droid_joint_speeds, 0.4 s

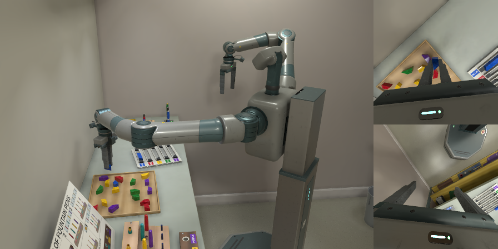R joints -18 132 29 116 -52 78 -141, 470 -358 304, 0 0 -100, 0 100 0, 128. L joints 93 52 -96 73 -88 87 32, 687 475 76, 0 1 -100, 20 -98 -1, 19. Torso joints 648. Base. Camera -452 1459 886, 52 -77 -38, -83 -56 0

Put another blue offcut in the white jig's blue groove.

[0.00, 0.00, 0.00, 0.00, 0.00, 0.00, 0.00, 0.00, 0.03, -0.19, -0.04, 0.10, 0.03, -0.02, 1.54, 1.00, 0.000, 0.000, 0.000, 0.000]
